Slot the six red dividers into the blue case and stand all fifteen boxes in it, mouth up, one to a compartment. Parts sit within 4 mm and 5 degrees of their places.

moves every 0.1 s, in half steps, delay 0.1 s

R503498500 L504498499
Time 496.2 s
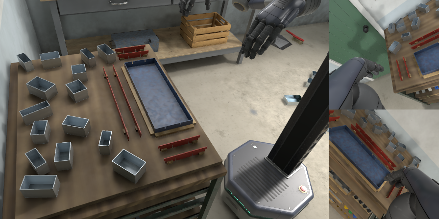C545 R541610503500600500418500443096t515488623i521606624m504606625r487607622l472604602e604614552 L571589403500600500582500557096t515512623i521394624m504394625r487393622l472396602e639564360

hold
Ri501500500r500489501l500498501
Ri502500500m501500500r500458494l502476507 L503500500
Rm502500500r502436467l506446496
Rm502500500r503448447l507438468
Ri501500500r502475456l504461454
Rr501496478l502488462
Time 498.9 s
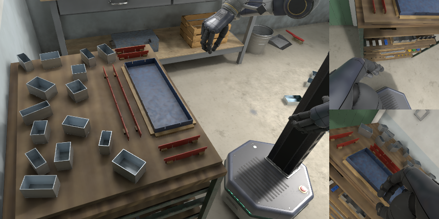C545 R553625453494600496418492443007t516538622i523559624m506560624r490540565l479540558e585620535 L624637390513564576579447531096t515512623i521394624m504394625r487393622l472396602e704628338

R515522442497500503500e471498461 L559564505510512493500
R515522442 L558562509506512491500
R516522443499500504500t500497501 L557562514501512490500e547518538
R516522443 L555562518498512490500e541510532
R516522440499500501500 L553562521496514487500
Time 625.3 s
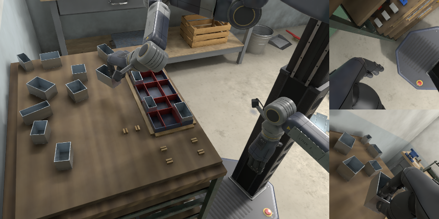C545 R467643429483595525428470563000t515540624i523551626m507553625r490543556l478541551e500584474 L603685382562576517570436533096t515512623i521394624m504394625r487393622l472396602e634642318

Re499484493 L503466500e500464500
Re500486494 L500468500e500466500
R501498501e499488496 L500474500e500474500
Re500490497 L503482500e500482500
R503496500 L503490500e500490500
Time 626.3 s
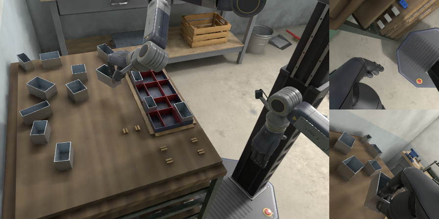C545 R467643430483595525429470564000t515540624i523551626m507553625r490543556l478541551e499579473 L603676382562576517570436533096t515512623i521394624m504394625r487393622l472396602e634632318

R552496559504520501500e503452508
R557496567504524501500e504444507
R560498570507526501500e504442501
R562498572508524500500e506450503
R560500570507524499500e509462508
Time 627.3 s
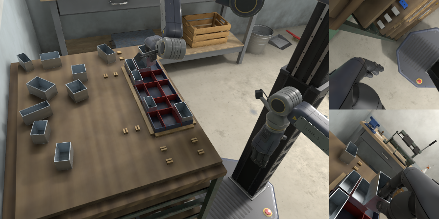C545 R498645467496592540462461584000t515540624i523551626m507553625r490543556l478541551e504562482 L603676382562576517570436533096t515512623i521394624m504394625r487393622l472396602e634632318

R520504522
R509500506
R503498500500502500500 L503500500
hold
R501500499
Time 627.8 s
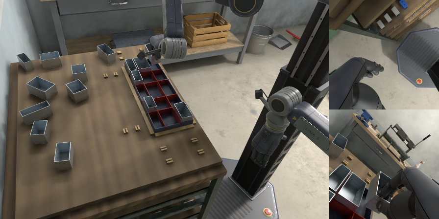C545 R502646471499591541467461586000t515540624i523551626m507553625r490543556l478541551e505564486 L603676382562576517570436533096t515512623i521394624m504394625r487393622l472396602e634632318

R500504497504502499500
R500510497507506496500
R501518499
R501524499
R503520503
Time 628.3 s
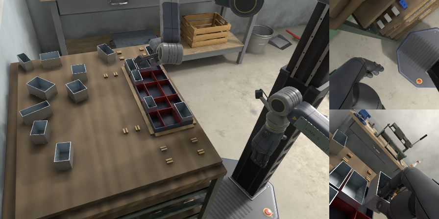C545 R502649471502590544469459586000t515540624i523551626m507553625r490543556l478541551e504567484 L603676382562576517570436533096t515512623i521394624m504394625r487393622l472396602e634632318

R506514506
R506514506
R503512500
R500506494
R498502490
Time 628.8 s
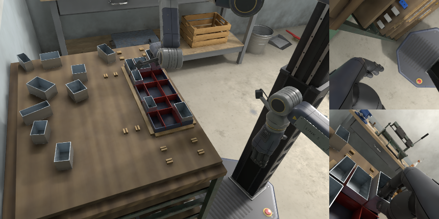C545 R502654471502590544469459586000t515540624i523551626m507553625r490543556l478541551e503571483 L603676382562576517570436533096t515512623i521394624m504394625r487393622l472396602e634632318

R500506494496500504500t500512496i499493497m499494498
R506512503490500510500e504500510
R510516513482498513500
R511520517476498516500
R509520514482500510500
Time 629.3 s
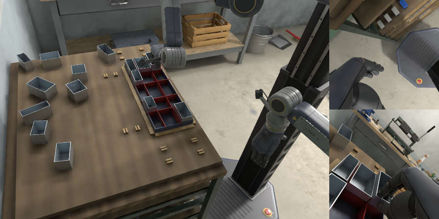C545 R502657472495594535471465589000t514540624i524551625m507553625r490543556l478541551e504571486 L603676382562576517570436533096t515512623i521394624m504394625r487393622l472396602e634632318

R504516507492500503500
R501508501497500500500
hold
hold
hold
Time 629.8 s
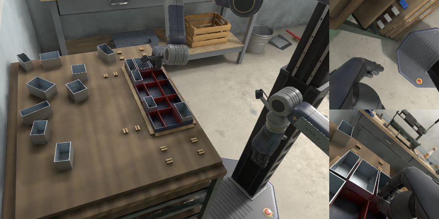C545 R503660473492596528472471591000t514540624i524551626m507553626r490543556l478541551e507572491 L603676382562576517570436533096t515512623i521394624m504394625r487393622l472396602e634632318

R501504501t501506498i499497499m499497498
Rt500501500i500501500m500499500
Rt500498500i500502500m500501500
Rt500497500i500502500m500502500
R501502501t500495500i500503499m500504499
R501498501t500490501i500509500m500509500r500499502l500499501
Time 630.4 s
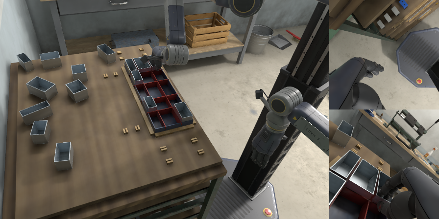C545 R503660473492596528472471591000t514540623i525554626m507555626r490543556l478541551e507572491 L603676382562576517570436533096t515512623i521394624m504394625r487393622l472396602e634632318

R503480503t501488501i500509500m500508500r500497503l501497503
R499462499t501492500i499507500r500499505l501498505
R474464478497496503500t501498500r500499503
R444474457496492507500t500502500r500500502
R427484446494490509500r500501504l500501503e481486468
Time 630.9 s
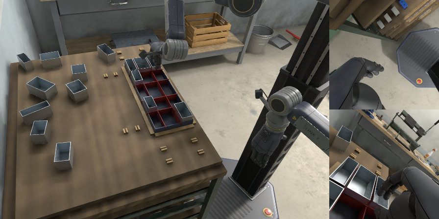C545 R500655471491596527471471591020t515528624i524563625m507564626r490541560l479539555e508568491 L603676382562576517570436533096t515512623i521394624m504394625r487393622l472396602e634632318

R423490441493490510500t500501500r500501504e480490463
R422494440493490510500l500500503e480498461
R422496440493490510500r500499501e481502462
R423496441492490509500r500499501e484504465
R422496443492490509500e486506466
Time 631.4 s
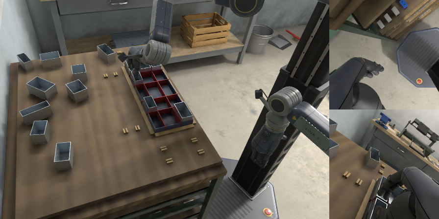C545 R477652455481596520465474590018t515530624i524563625m507564626r490542565l478539559e503566481 L603676382562576517570436533096t515512623i521394624m504394625r487393622l472396602e634632318

R422498443493488510500r500499501e485508463
R423498441493488510500e485508458
R423498441492490509500e487510459
R423500441492490509500e488514461
R422500443492490509500e488518455
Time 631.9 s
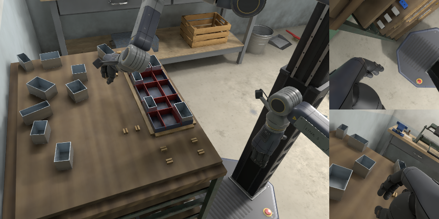C545 R454652438472595511458477588018t515530624i524563625m507564626r490540566l478539559e499568470 L603676382562576517570436533096t515512623i521394624m504394625r487393622l472396602e634632318

R422500443492490509500e490520453
R422502443492490509500e492520453
R420502441492488509500e491524449
R420504441492488509500e497528446
R422504443492490509500e499534443
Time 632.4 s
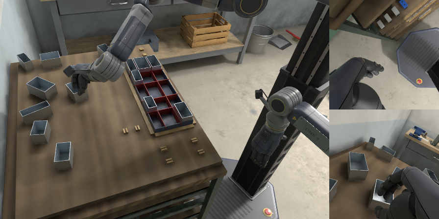C545 R431653421465594501451481585018t515530624i524563625m507564626r490540566l478539559e496574457 L603676382562576517570436533096t515512623i521394624m504394625r487393622l472396602e634632318

R424506443492490509500e501540434
R426508444492490509500e508538429
R434508453490492507500
R449508464493494507500
R473506479496496504500
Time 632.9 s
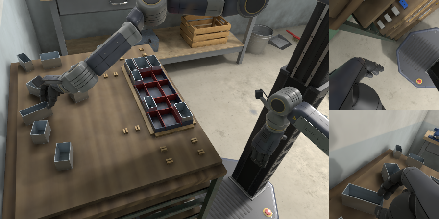C545 R410655406459591490445484582018t515530624i524563625m507564626r490540566l478539559e497584440 L603676382562576517570436533096t515512623i521394624m504394625r487393622l472396602e634632318

hold
R503498503
hold
hold
hold
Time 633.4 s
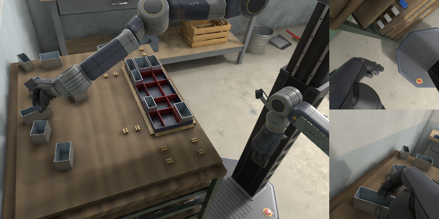C545 R406656403458590488444485581018t515530624i524563625m507564626r490540566l478539559e498587435 L603676382562576517570436533096t515512623i521394624m504394625r487393622l472396602e634632318

hold
Re503516503
Re503526506
Re504528504
Re506526503
Re507526501
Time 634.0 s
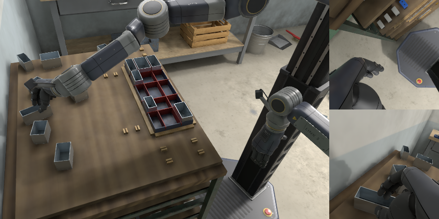C545 R406656403458590488444485581018t515530624i524563625m507564626r490540566l478539559e499591437 L603676382562576517570436533096t515512623i521394624m504394625r487393622l472396602e634632318

Re507526499
Re508526497
Re510526496
Re508524494
hold
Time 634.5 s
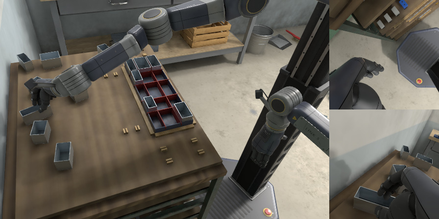C545 R406656403458590488444485581018t515530624i524563625m507564626r490540566l478539559e501598438 L603676382562576517570436533096t515512623i521394624m504394625r487393622l472396602e634632318

Re504510493
hold
hold
hold
R504508501501500501500t500505500i500496500m500494500
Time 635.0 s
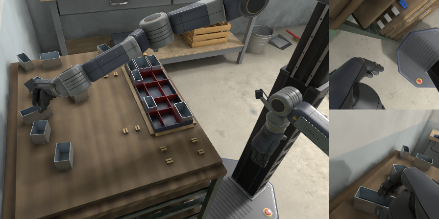C545 R406656403458590488444485581018t515530624i524563625m507564626r490540566l478539559e502600438 L603676382562576517570436533096t515512623i521394624m504394625r487393622l472396602e634632318

R506520500
R506522500i500496500m500494500
R504516501t500504500i500495500m500494499
R504508501t500504500m500494500
R503502500t500504500i500495500m500495500
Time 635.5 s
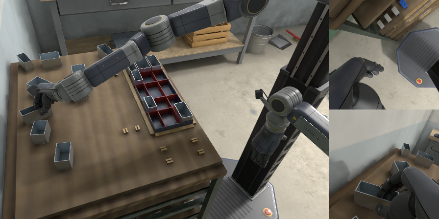C545 R406660403458590489444484581007t515535624i524558625m507557625r490540566l478539559e503602436 L603676382562576517570436533096t515512623i521394624m504394625r487393622l472396602e634632318

Rt500504500i500495500m500496500
R504494501i500495500m500499499
R503476503t500503498i500499499m499497498
R503456503t501509496i499498498m499495497r500500498l501500498
R503448500t502514494i498496497m499493496r500500497
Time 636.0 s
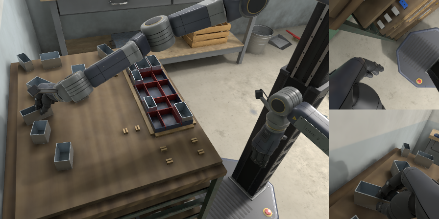C545 R406659403458590489444484581000t515538625i524553626m507553625r490540566l478539559e502602436 L603676382562576517570436533096t515512623i521394624m504394625r487393622l472396602e634632318

R507450501500498500500i498495498m500494497l501500497
R528456494501488501500t501512496r500500497
R552464487503480500500i499494498r500500497l501500498
R571472482504474501500l500500498e502512572
R589476478503466503500r500500497l500500498e508514578
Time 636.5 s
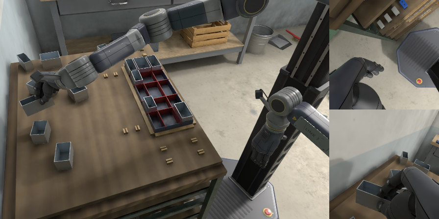C545 R412647401458590486438483576000t515540623i523553625m507551625r490540562l479539556e501601448 L603676382562576517570436533096t515512623i521394624m504394625r487393622l472396602e634632318

R602482474503462503500e515520573
R606484472504462501500r500501497l500501498e518518562
R607488471504462501500e518516554
R607492471503462503500e517514545
R606496472503462503500r499501498l500501498e517512539
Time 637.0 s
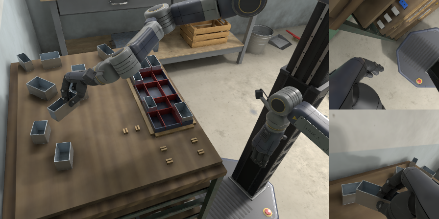C545 R438642394462589476416478550000t515540624i523553625m507551625r491541558l479540553e505605467 L603676382562576517570436533096t515512623i521394624m504394625r487393622l472396602e634632318

R604498471503462503500e516510535
R600502472503462503500e514508528
R587506476503468503500r500502499l500501500e513508521
R563508481501478501500e509508511
R532506490500488500500e504504507
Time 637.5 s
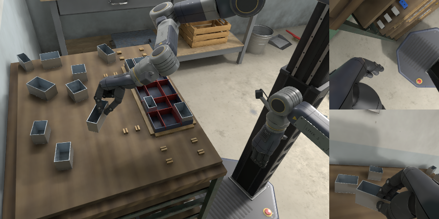C545 R465642386469589467405474519000t515540624i523553625m507551625r490542556l478541551e509608477 L603676382562576517570436533096t515512623i521394624m504394625r487393622l472396602e634632318

hold
hold
hold
hold
hold
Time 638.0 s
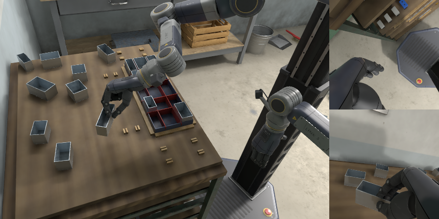C545 R469643385471589465404474514000t515540624i523553625m507551625r490543556l478542551e510609477 L603676382562576517570436533096t515512623i521394624m504394625r487393622l472396602e634632318

B498493494
B495480482
B492466470
B489458463
B489458463
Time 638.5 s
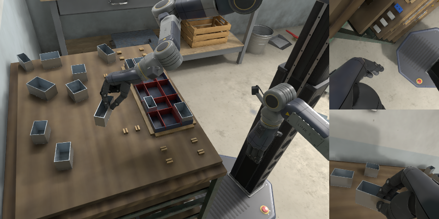C545 R465642398469589467405474518000t515540624i523553625m507551625r490543556l478542551e510609490 L599676389563577515571436529096t515512623i521394624m504394625r487393622l472396602e626632325

B492466470
B496481483
B498492492
B498487488
B497472476
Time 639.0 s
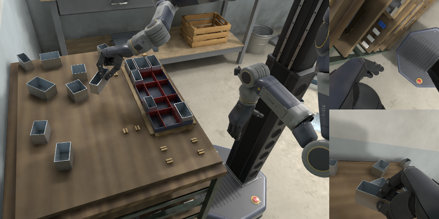C545 R457643430466589469407474527000t515540624i523553625m507551625r490543556l478542551e510609514 L589676408564576508574436522096t515512623i521394624m504394625r487393622l472396602e612632339

B496460466
B495456463
B495461468
B497474478
hold
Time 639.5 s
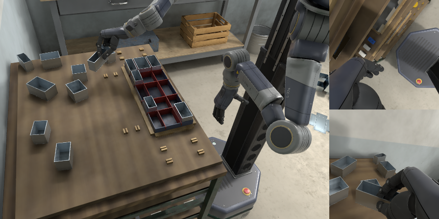C545 R449643468463589473411475538000t515540624i523553625m507551625r490543556l478542551e514609545 L578675430565576500575436514096t515512623i521394624m504394625r487393622l472396602e593633359

hold
hold
hold
hold
hold
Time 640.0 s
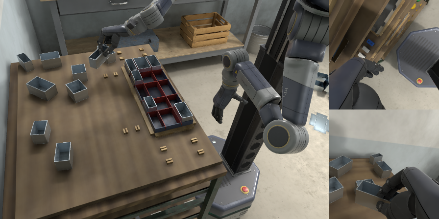C545 R450642467462589475412474539000t515540624i523553625m507551625r490543556l478542551e514609547 L578676429564577500576436512096t515512623i521394624m504394625r487393622l472396602e591632360

hold
hold
hold
hold
R532498481501488501500
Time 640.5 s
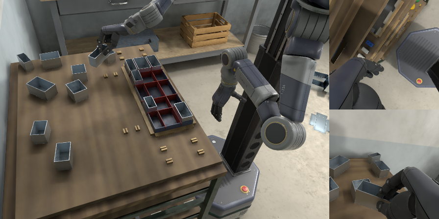C545 R450643469463589474412474539000t515540624i523553625m507551625r490543556l478542551e514609548 L578676430564576500576436512096t515512623i521394624m504394625r487393622l472396602e591632361

R565498463501474504500
R584496451501466504500e507498510
R591496444501462504500e501494507
R594500441503460506500e499498501
R594502441501460504500t500512496i499495498m499495498e497500494
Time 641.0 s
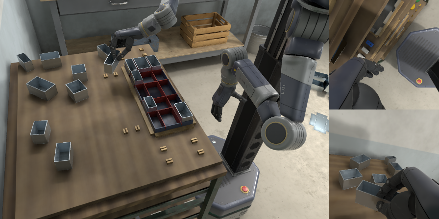C545 R467642459467588467406471517000t515540624i523553625m507551625r490543556l478542551e515609549 L578676431564576500576436513096t515512623i521394624m504394625r487393622l472396602e591632361

R591504441501460504500e494502489
R590510443501462504500e491506486
R580512450499466504500e493506485
R563512461499474504500e493504487
R537508480500484500500e494500492
